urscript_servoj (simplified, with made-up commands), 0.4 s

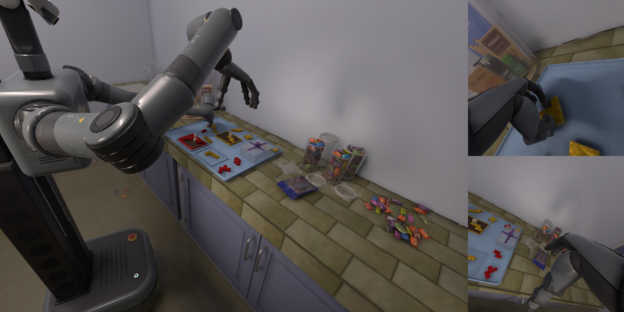R joints 81 78 -44 97 -98 88 -143, 566 -205 1119, 1 0 -100, 100 0 1, 96, tips 17 -11 123, 29 104 124, 6 105 125, -18 105 121. L joints 49 35 -41 60 19 -91 94, 705 365 770, -1 1 -100, -34 -94 0, 4, tips 18 -31 108, 25 -58 109, 6 -44 69, -13 -40 62. Torso joints 545. Base. Camera 258 -792 1345, 41 74 -54, 90 -44 8
right: servoj([1.4060, 1.3694, -0.7700, 1.6924, -1.7185, 1.5315, -2.4974])
right: rq_move(0)
right: set_thumb([0.017, -0.011, 0.123])
right: set_index([0.029, 0.104, 0.124])
right: set_middle([0.006, 0.105, 0.125])
right: set_ring([-0.018, 0.105, 0.121])
left: servoj([0.8612, 0.6136, -0.7134, 1.0514, 0.3372, -1.5845, 1.6372])
left: rq_move(245)
left: set_thumb([0.018, -0.031, 0.108])
left: set_index([0.025, -0.058, 0.109])
left: set_middle([0.006, -0.044, 0.069])
left: set_ring([-0.013, -0.040, 0.062])
set_torso([0.545])
set_base([0.000, 0.000, 0.0000])

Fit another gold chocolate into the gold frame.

right: servoj([1.4054, 1.3710, -0.7692, 1.6937, -1.7176, 1.5313, -2.4973])
right: set_middle([0.006, 0.104, 0.125])
left: servoj([0.8710, 0.6219, -0.7005, 1.0767, 0.3396, -1.6147, 1.6238])
left: rq_move(255)
left: set_thumb([0.018, -0.037, 0.106])
left: set_index([0.024, -0.051, 0.106])
left: set_middle([0.006, -0.044, 0.065])
left: set_ring([-0.013, -0.042, 0.058])
set_base([0.000, 0.000, 0.0001])
